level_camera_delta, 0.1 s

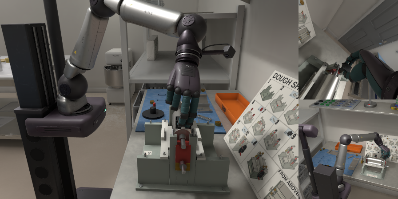R 79 235 500, -18 98 2, -9 0 -100, 20, tips 15 30 124, 24 65 125, 7 65 125, -10 43 56, -22 42 51. Base. Camera 439, -1 34 94, 100 2 0

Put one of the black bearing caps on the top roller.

R500512498500500500485t501512497i499495499m500494498r500500500l501499501 B500500500
